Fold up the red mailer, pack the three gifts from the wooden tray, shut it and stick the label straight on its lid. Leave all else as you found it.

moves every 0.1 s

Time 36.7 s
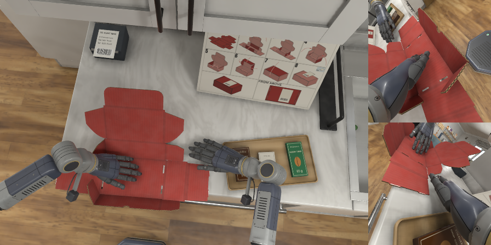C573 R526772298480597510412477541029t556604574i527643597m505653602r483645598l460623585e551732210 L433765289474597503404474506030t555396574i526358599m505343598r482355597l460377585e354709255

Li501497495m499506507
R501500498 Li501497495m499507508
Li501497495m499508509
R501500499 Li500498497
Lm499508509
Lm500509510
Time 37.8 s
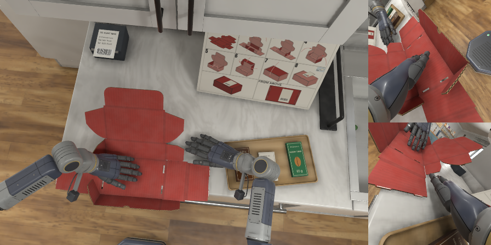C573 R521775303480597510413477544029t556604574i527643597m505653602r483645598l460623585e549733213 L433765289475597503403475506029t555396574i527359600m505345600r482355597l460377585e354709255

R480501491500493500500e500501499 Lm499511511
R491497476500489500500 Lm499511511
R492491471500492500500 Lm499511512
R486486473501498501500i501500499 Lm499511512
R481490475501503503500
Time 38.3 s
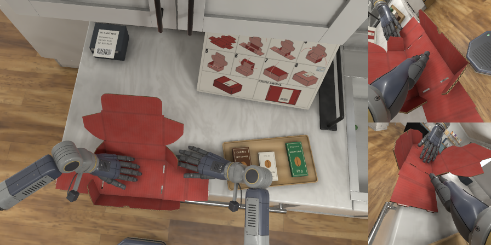C573 R513771291478597509409477535029t556604574i525642598m505653602r483645598l460623585e551736206 L434765289476597503403475506029t555396574i527359600m505346601r482355597l460377585e354709255

R477497477502506505500i502501498e500519471
R473501481502508506500i502501499e497520472 Lm499510510
R471500485502509505500i503500500
R468499490501510502500i501501500
R469499495500510501500 Lm499511511
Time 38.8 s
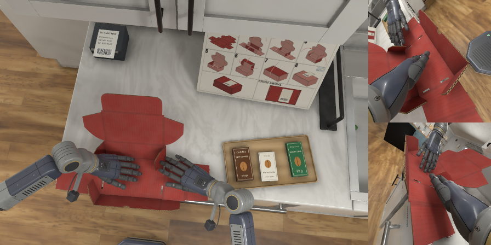C573 R497770283474595516419469549029t556604574i528644597m504653603r483645598l460623585e549746192 L434765289475597503403475506029t555396574i527359600m504346601r482355597l460377585e354709255

R480500498500507500500i499500500m501501498
R496500499500502500500m501501498
R517497496500498500500
R532495491500496500500m501500500e508493491
R537498484500495500500m500501500e508493487 Lm499512511
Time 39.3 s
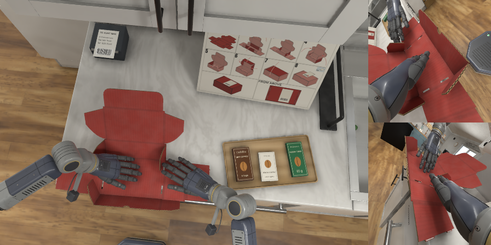C573 R503769280474595516419469550029t556604574i527643597m505654601r483645598l460623585e549747188 L434765289476597503403475506029t555396574i527359600m504346601r482355597l460377585e354709255

R534501479500494500500m500500501e505497484
R530503474500494500500e503500481
R526505471500494500500e501501479 Lm500512512
R524507469499494500500e500502479 Lm500511511
R522508467499493500500e499501479 Lm500511512
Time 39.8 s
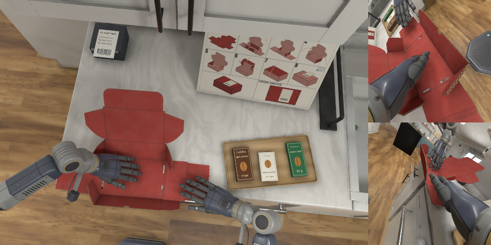C573 R518772264472595514414469540029t556604574i527643597m505654602r483645598l460623585e550747177 L434765289475597503403475506029t555396574i527359600m504346601r482355597l460377585e354709255

R515508464499491500500e498502479 Lm499513513
R506508462499491499500e496503478
R495508463500493499500e491507476 Lm499512512
R486508467500495500500
R476507476499499500500
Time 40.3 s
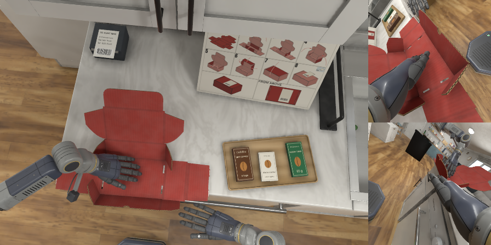C573 R517776245471595510410469529029t556604574i527643597m505654602r483645598l460623585e545751164 L434765289476597503403475506028t555396574i527359600m504347602r482355597l460377585e354709255

R471504488499503500500 Lm500512512
R479500509499504500500
R492497527
R500495535500499500500e519488533 L497508499
R500492536500496501500
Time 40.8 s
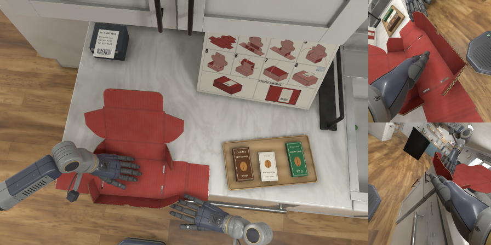C573 R510775255471595510410469531029t556604574i527643597m505654602r484644598l460623585e545752169 L434765289475597503403475506029t555396574i527359600m505346602r482355597l460377585e354709255

R496492535500493500500r498501499
R490493534501491500500r497501498
R484495532501490500500m499501499r498501499
R479497530500490500500m498501498
R473498521500490500500m498501498r501500500e499489535
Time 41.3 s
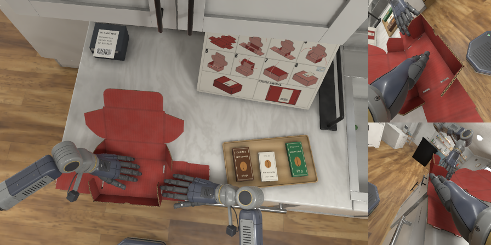C573 R502772272469595504406469514029t556604574i527643597m505653602r482646597l460623585e550744193 L434765289476597503403475506029t555396574i527359600m505346602r482355597l460377585e354709255

R470498511501491500500m498502498e497493526 Lm500513513
R480499504501495500500m499501499
R496500499m500499501 Lm499513513
R520499494500504499500
R540498489500507499500 L497506498
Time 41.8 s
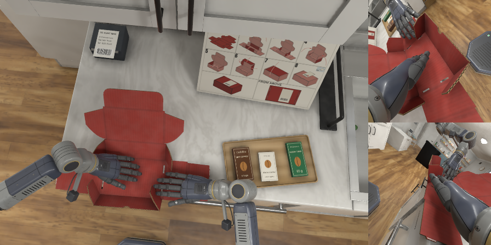C573 R501772272470595504405469511029t556604574i526643597m504653602r483645597l460623585e550743198 L434765289476597503403476506029t555396574i527358600m504346601r482355597l460377585e354709255

R548498486500508499500e510498474 L497495498m499513513
R547499485500509499500e509496474 L495485499
R543500479499509499500e506499471 L485482499m500512511
R537501471499508498500e502503466 L475485499m500505503
R528503463500508498500e497507460 L472497499500499502500m501494495
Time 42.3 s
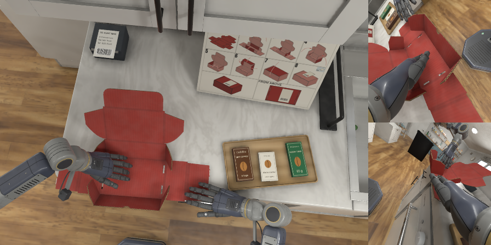C573 R525772261472596508408471527029t556604574i527643597m504653602r483645597l460623585e553743181 L426759289470595503405470506022t555396574i527358599m504360614r482355597l460377585e352705254

R520505457500508498500e492510456 L476509499m501490491
R517507454499507498500e487511456 L486519500m501490491
R515507457498506498500e485509461 L496522500m500495494
R509505474499504499500e490504477 L499516500
L500512499m499500499
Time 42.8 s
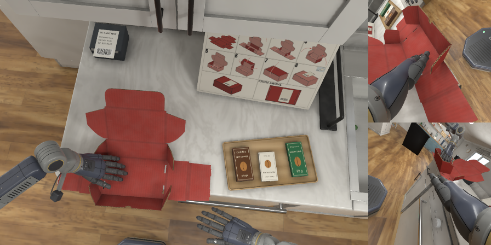C573 R532775241476596511411474537029t556604574i527643597m504653602r483645597l460623585e546748160 L421765289473596503404473505030t555396574i527358599m505345599r482355597l460377585e347709250

Lm499502502
Lm499501502
hold
Lm498502503
R500506498 Lm497505506
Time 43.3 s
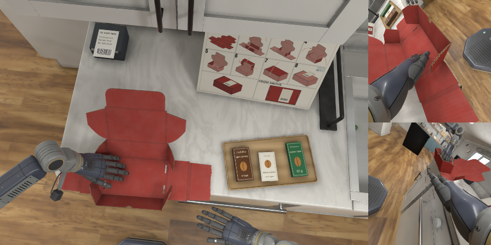C573 R532775242476597510411474537029t556604574i527643597m504653602r483645597l460623585e547748160 L421766289474596503404474506031t555396574i526358599m505342596r482355597l460377585e346710250

R498518497 Li500498497
R496524500 Li501498496m498505507
R493521507 Li501498496m498505507
R491512515 Li501498495m498507508
R490502521502499499500 Lm498509511
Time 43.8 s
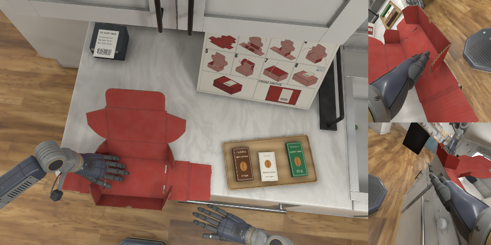C573 R529784246476597510411474537029t556604574i527643597m504653602r483645597l460623585e543752162 L422765289474596503404474506031t555396574i527357597m505343597r482355597l460377585e346710250

R492494521505498496500 Lm498510511
R496488515509497493500e505496504 Li500499500
R500485510512496491500l500500501 Li500500502
R502484507513495491500 Lm499511512
R502484509513495491500l499500500
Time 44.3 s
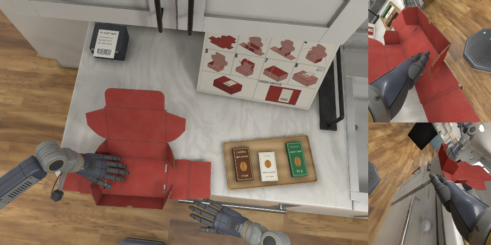C573 R528777253489595528405481526029t556604574i527643597m504653602r483645597l461622586e545750164 L422765289474597503404474506031t555396574i527356597m503344599r482355597l460377585e346710250

R501485513512495492500l499499501 Lm500511512
R499489518508496495500 Lm500512513
R498494525502499498500l498501499
R494499526496499502500l499501498 Lm501513514
R488501523492498507500r498501499e512488532 Lm502514514
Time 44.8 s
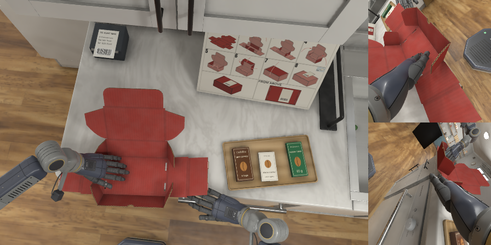C573 R527774265490594532403483519029t556604574i527643597m504653602r483644598l460622586e549748173 L422765290474597503404474505031t555396574i527356597m503344599r482355597l460377585e347710250

R485501518489498510500r498501499l501500500
R484500515488498510500l501499501 Lm502514515
R486496509488500508500 Lm502514515
R489490501487502505500m500502498 Lm502515515
R490481499489502503500r501500501l499504495
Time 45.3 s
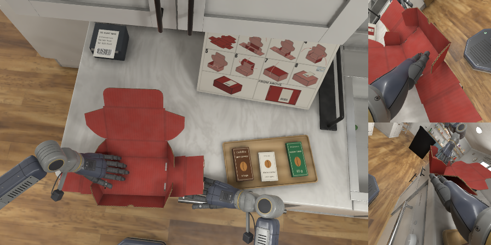C573 R520772270476597509406475524028t556604574i527643597m505651604r482645597l461618591e553743187 L422765290475597503403475505030t555396574i527356597m503345601r482355597l460377585e346710250

R491470504494499501500m499503497
R490464509498497499500e510479520 Lm502515514
R487463512500496497500r500500499e509476523 Lm503514513
R483465512500495496500r500501499e506476526 Lm503515514
R478468512499494494500m500503496r500500499
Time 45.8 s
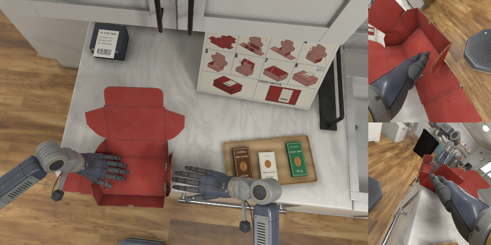C573 R513753275480598504404480519029t556604574i527643597m504653603r483646596l461621588e557731198 L423765290475597503403475505030t555396574i527356597m504346601r482355597l460377585e346710250

R471474512499494492500m500503496r500499501
R465480512499494490500m501503496r500499501
R465488510499495490500e493478530 Lm503516515
R468497507499497491500l500499501
R470503504499499492500m500501499l500502497
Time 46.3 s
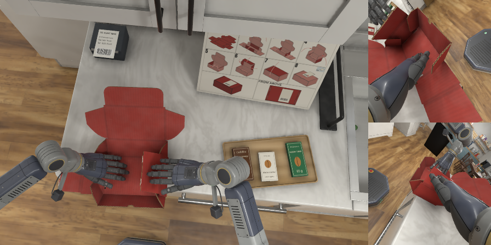C573 R497746280497600500401497510030t556604574i527643597m505655600r483645597l461620589e554720214 L423765290475597503403475505030t555396574i527356597m504346601r482355597l460377585e346710250

R471506503499499491500 Lm504516515
R473509502499499488500m499499500
R477513502499500485500m499500500 Lm504517515
R485517501499500484500m500499501e489485519 Lm504517516
R494521500499500485500e491488514
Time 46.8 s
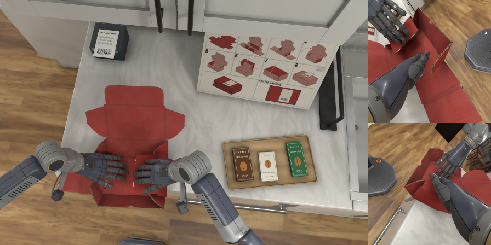C573 R486753282522598498403522509031t556604574i527643597m504656599r483645597l461621588e548714225 L423765290475597503403475505030t555396574i527356597m504346601r482355597l460377585e346710250

R499518500499500489500m500497503
R500510499m500497503
R501503499500500498500m500497503
Rl499502497 Lm503518517
R502492498500501499500
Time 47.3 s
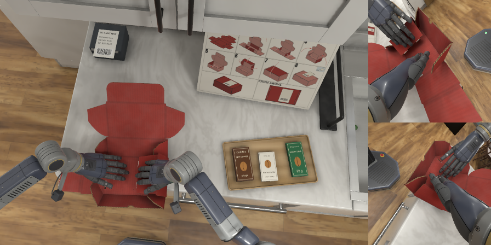C573 R487756281529596497405529510030t556604574i527643597m504654600r482645597l461621588e547713227 L423765290475597503403475505030t555396574i527356597m504346601r482355597l460377585e346709250

R504476495500503499500
R507464490500507499500m500497503 Lm503519517
R509459485500511499500m501497504e511478492
R510459482499514499500e512476490
R509462481499517499500m501497504e512479488
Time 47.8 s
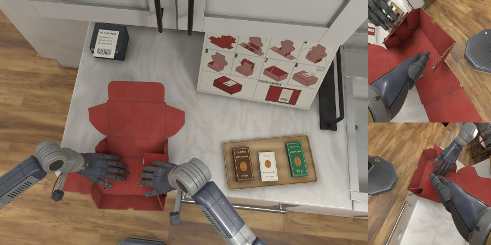C573 R491736274528595491409530528028t556604574i527643597m504651604r483645597l461620588e552704223 L423765290475597503403475505030t555396574i527356597m504347602r482355597l460377585e346710250

R506469482500518500500m501499501e511483486
R502477486501518501500m500502498
R496486490502518502500 Lm504518516
R490494493504518503500
R486498496505517503500
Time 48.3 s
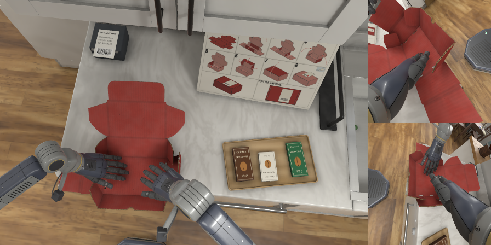C573 R490727268521597488423524559029t556604574i527643597m505653603r483645597l461620588e557698217 L423765290475597503403475505030t555396574i527356597m504347602r482355597l460377585e346709250

R484503499505517504500m500501499
R482506500506517504500
R482507499507516504500e501499499
R481507499507516505500
R481507500506517505500
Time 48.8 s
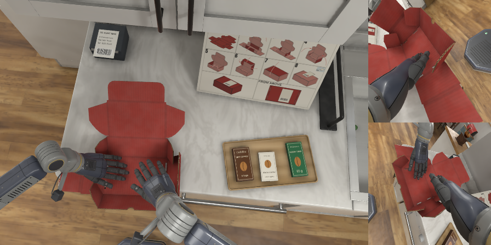C573 R480731268510599495444510582030t556604574i527643597m505654602r483645597l461620588e557698216 L423765290475597503403475505030t555396574i527356597m504347602r482355597l460377585e346710250

R481506500506517505500
R481507500506517505500
R480507500506516505500
R481507499506516504500
R481507499507517504500
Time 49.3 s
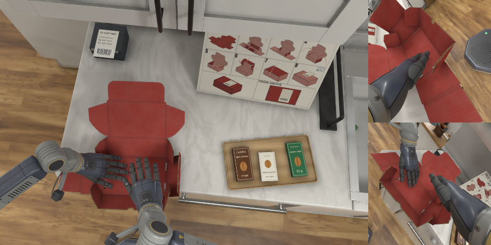C573 R469735269501600505472496596030t556604574i527643597m505654602r483645597l461620588e553698222 L423765290475597503403475505030t555396574i527356597m504347602r482355597l460377585e346710250

R481507500507517504500e482497522
R485506500505513504500e485497517
Re492500508
R498500499
R500499499500500500500
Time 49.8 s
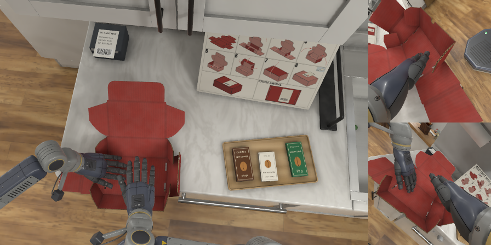C573 R464737269498599511487489599030t556604574i527643597m505654602r483645597l461620588e547698229 L423765290475597503403475505030t555396574i527356597m504347602r482355597l460377585e346709250

R500500499
hold
hold
R499500500
hold
R499500500
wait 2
R499500499
Rt510492505i500496506m500497503r500498502
Rt523467521i499487514m500487512r500480515l500495505
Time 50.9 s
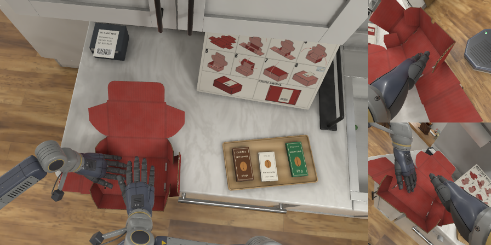C573 R464737269498599511487489599030t557603575i527643598m505653602r483645598l461620588e546698230 L423765290475597503403475505030t555396574i527356597m504347602r482355597l460377585e346709250

Rt514437539i498471523m501473519r504429520l506460517
Rt481414546i497470521m502460519r507402486l515427499
Rt442413531i498479512m501469512r507419456l517428467
Rt449443514i499488506m501479505r504463453l506458456
Rt465469499m500492501l505489472
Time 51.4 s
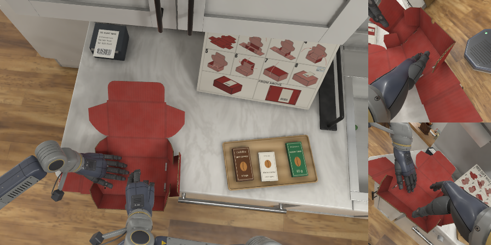C573 R464737269498599511487489599095t529499626i524609623m506610625r490540576l475538570e546698230 L423765290475597503403475505030t555396574i527356597m504347602r482355597l460377585e346709250

Rr500499493l504500490
Rt493495498r500501495l502501496
Lm503519516
Rt498499500
hold
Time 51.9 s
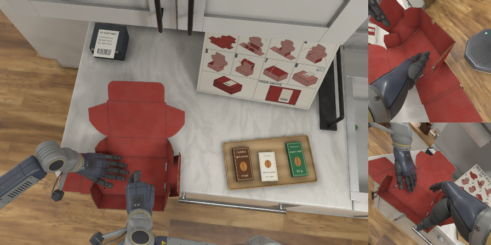C573 R464737269498599511487489599096t515488623i524606624m506606625r490540567l479539560e546698230 L423765290475597503403475505029t555396574i527356597m504347602r482355597l460377585e346709250

hold
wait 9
R502518498503498500500
R504536496505496500500e512523487
R502542496505497501500e510524488 Lm503518517
R500539498504499501500 Lm503519517
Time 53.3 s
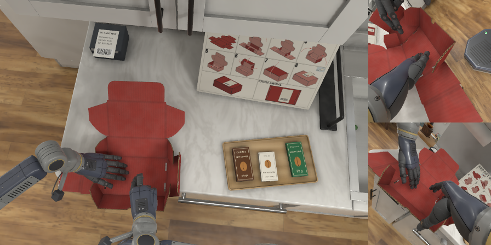C573 R465749269497599516483484597096t515488623i524606624m506606625r490540567l479539560e550705226 L423765290475597503403475505029t555396574i527356597m504347602r482355597l460377585e346710250

R499537500504500501500 Lm503518517
R499535502503500501500
R500528505502500500500e499516496
R501522507e498508499 Lm503518516
R500518506 Lm503517515
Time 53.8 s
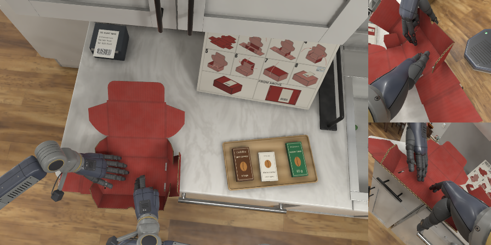C573 R465766270497598521483479596096t515487623i524606624m506606625r490540567l479539560e550716223 L423765290475597503403475505030t555396574i527356597m504346602r482355597l460377585e346710250

R500516504
R500509502 Lm503518516
Rt500501500
Lm504518516
Rm500499502
